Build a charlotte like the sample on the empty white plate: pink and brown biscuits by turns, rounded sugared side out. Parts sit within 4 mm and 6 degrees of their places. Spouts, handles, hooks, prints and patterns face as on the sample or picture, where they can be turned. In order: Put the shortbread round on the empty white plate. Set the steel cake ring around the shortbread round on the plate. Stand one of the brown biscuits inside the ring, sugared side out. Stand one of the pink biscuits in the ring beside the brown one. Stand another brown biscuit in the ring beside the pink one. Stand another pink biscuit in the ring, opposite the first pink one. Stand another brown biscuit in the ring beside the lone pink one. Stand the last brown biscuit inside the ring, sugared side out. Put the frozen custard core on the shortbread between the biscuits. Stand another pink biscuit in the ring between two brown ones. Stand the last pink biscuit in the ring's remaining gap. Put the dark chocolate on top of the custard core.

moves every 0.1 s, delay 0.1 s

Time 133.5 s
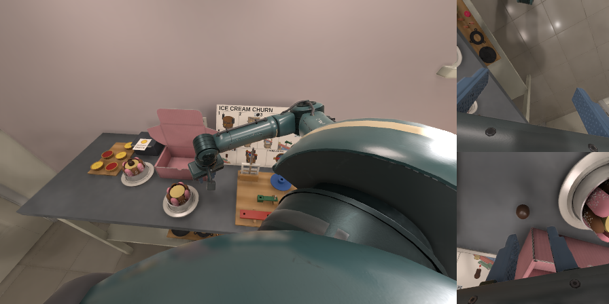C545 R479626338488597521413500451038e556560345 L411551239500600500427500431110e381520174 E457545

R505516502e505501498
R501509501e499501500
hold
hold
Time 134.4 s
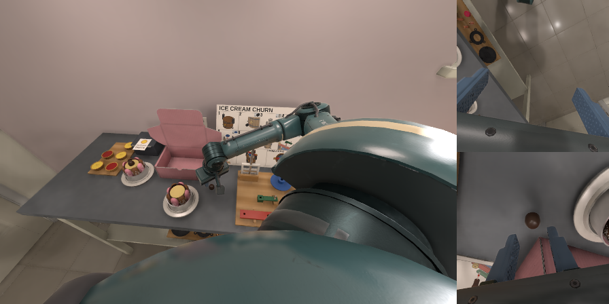C545 R482633339487597522415500447038e560561344 L411551239500600500427500431110e382520174 E457545

R498518503
R498518503
R498515503
R499510502
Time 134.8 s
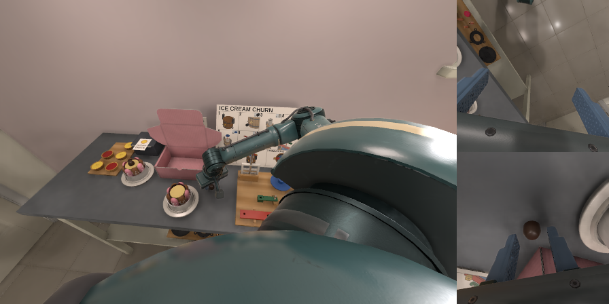C545 R481640340487597522415500447038e558564343 L411551239500600500427500431110e382520174 E457545

R499505501
R500502501
hold
hold
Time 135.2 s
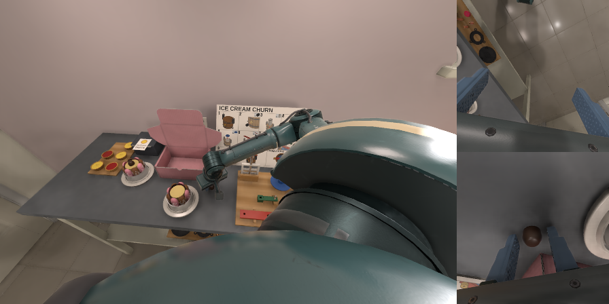C545 R481643340487597522415500447038e557565343 L411551239500600500427500431110e382520174 E457545

R500500500500500500482
hold
hold
hold
hold
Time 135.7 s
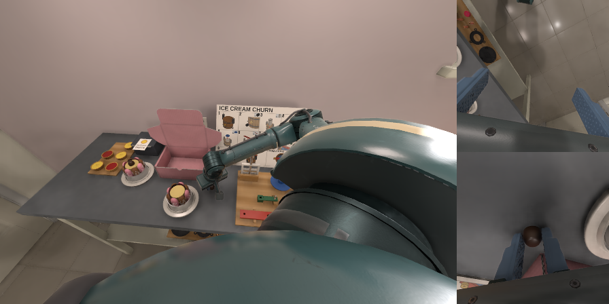C545 R481643340487597522415500447024e557565343 L411551239500600500427500431110e382520174 E457545

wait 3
R500495500
R499487500
R497470499
R494455497
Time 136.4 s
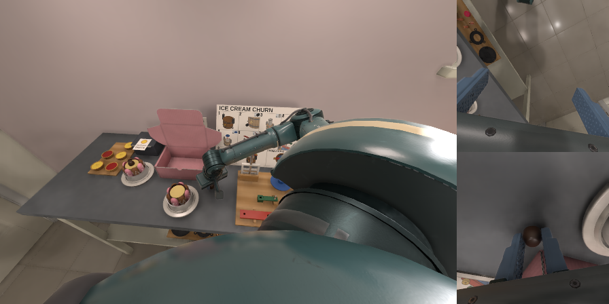C545 R480641340486597522415500447024e558564343 L411551239500600500427500431110e382520174 E457545

R483451491e488485508
R471457484
R459472478500500500500
R454488475
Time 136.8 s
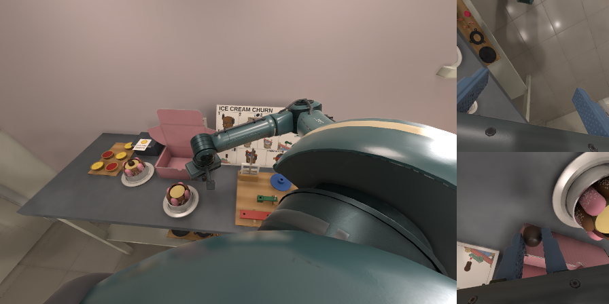C545 R473621337486597522415500447024e552559346 L411552239500600500427500431110e381520174 E457545

R456496477
R462499480e457506497
R475500487
R488500493
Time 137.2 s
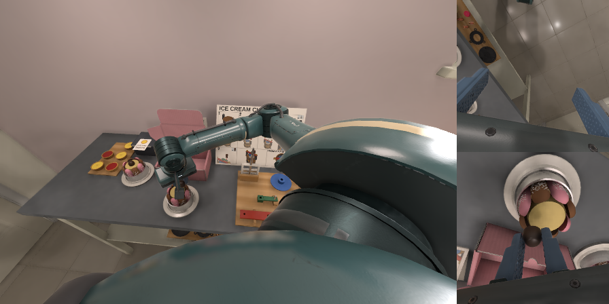C545 R455618327487597522415500447024e530563346 L411552239500600500427500431110e382520174 E457545

R496500497
R499500500
hold
hold
R500504499
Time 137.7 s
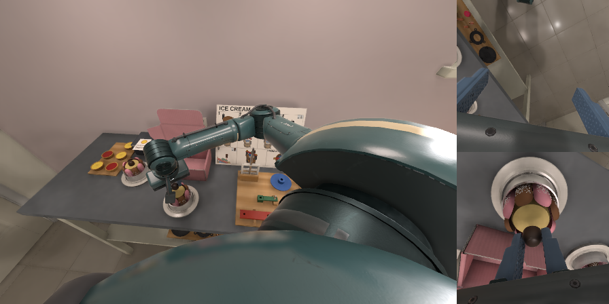C545 R451618325486597522415500447024e526564345 L411552239500600500427500431110e382520174 E457545

R500509499
R500513499
R501513499
R501510499
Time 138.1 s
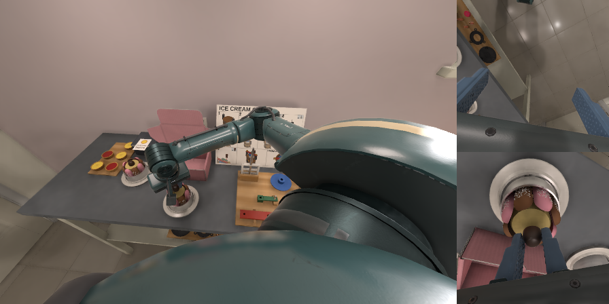C545 R451621325486597522415500447024e526565345 L411552239500600500427500431110e382520174 E457545

R500506500
hold
hold
hold
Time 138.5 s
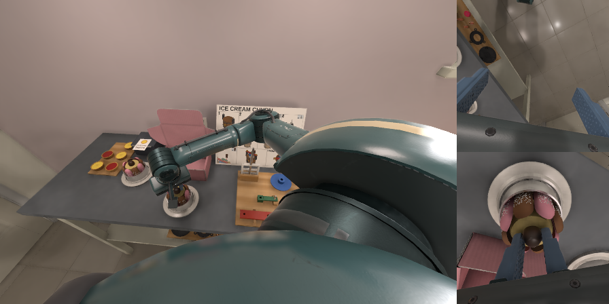C545 R451624324486597522415500447024e527567344 L411552239500600500427500431110e382520174 E457545

R500500500500499500510
R500500500500499500505
hold
hold
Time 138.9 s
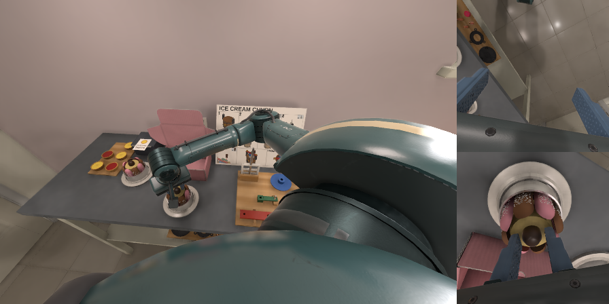C545 R451624324486597522416500446029e527567344 L411552239500600500427500431110e382520174 E457545

R500497500
R500492500
R500480500499499500500
R500466500499497500500
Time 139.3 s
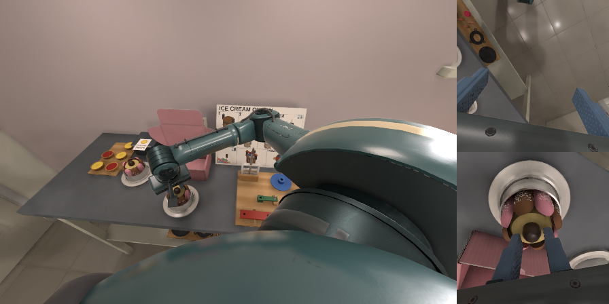C545 R452622324486597522416500446029e527566344 L411552239500600500427500431110e382520174 E457545

R500460500497489498540
R501465499495478495540e502477507
R501477499494468493540e503479506
R501490498493460491540
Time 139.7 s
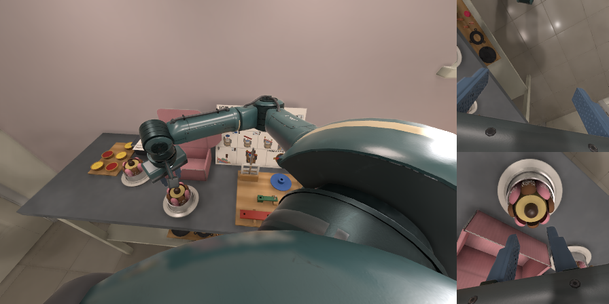C545 R452606324486598513432500427042e527558347 L411552239500600500427500431110e382520174 E457545

R503498499494460489534
R503500500496464490500
R502500500497472493500
R501500499498484496500
